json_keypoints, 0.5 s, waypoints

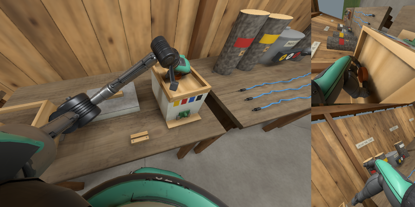R 446 -320 400, 65 74 -20, 75 -57 34, 96, tips 15 -12 123, 21 106 124, 4 106 125, -13 107 122, -28 104 102. L 539 -7 181, 49 24 -84, -42 91 1, 24, tips 17 -20 107, 17 -75 108, 6 -45 63, -10 -43 56, -22 -42 50. Base. Head 10 47. Camera 109 13 495, 61 12 -78, 17 -99 -1
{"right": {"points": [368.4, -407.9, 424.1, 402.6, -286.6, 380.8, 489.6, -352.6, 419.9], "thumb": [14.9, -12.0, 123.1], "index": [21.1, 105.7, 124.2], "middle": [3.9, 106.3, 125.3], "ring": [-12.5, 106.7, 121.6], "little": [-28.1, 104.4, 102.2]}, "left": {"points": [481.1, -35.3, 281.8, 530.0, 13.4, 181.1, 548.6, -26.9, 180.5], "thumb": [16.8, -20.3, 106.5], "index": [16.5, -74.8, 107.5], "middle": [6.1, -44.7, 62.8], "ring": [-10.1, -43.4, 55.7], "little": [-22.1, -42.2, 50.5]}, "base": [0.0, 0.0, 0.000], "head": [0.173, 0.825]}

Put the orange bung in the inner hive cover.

{"right": {"points": [368.6, -407.6, 424.0, 403.1, -286.4, 380.5, 489.9, -352.4, 420.2]}, "left": {"points": [480.7, -34.8, 287.7, 528.8, 16.3, 187.0, 550.1, -29.8, 186.6], "thumb": [14.3, -14.5, 108.2], "index": [15.3, -79.8, 109.8], "middle": [6.1, -44.7, 63.7], "ring": [-10.4, -42.8, 56.0], "little": [-21.3, -41.2, 51.2]}, "base": [0.1, -0.2, 0.000]}
